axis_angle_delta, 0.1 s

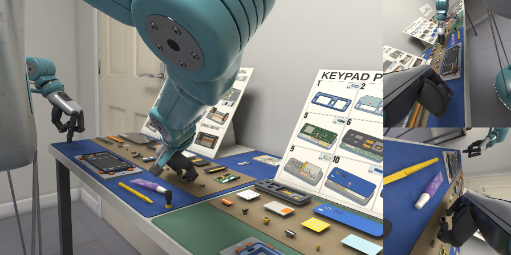R 433 -158 12, 62 0 -79, 3 100 2, 8, tips 17 30 107, 18 64 107, 6 43 75. L 284 210 41, 0 0 -100, -59 81 0, 0, tips 21 -45 80, 17 -48 125, 6 -44 74. Base. Camera 24 -680 252, 61 77 -19, 78 -62 4

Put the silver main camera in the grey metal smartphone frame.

right position: 0.0 0.0 -0.6; rotation: -0.47 -0.79 -0.40 0.2; gripper: 0.9; thumb: 0.0 -0.1 0.0; index: 0.0 -0.1 0.0; middle: 0.0 0.1 0.0
left position: 0.0 0.0 0.0; rotation: -0.04 -0.42 -0.91 0.1; thumb: 0.0 0.0 0.0; index: 0.0 0.0 0.0; middle: 0.0 0.0 0.0
base: 0.0 0.0 0.0
